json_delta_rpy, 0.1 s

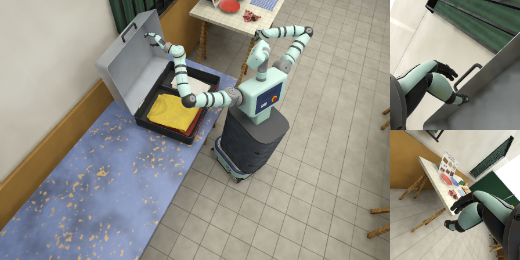R 453 -323 268, 21 -15 -97, 79 -55 26, 26, tips 13 20 104, 18 58 105, 4 59 105. L 577 525 535, 76 50 -41, -34 -22 -91, 49, tips 13 -9 105, 18 -70 105, 3 -71 105. Base. Camera -554 1020 1536, 40 -32 -86, -57 -82 4

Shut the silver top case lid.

{"left": {"position": {"x": 1.8, "y": 3.0, "z": 6.2}, "grip": 0.45, "thumb": {"thumb_x": 0.5, "thumb_y": -9.0, "thumb_z": -1.0}, "index": {"index_x": 0.0, "index_y": 5.7, "index_z": -0.5}, "middle": {"middle_x": 0.0, "middle_y": 3.2, "middle_z": -0.5}}}
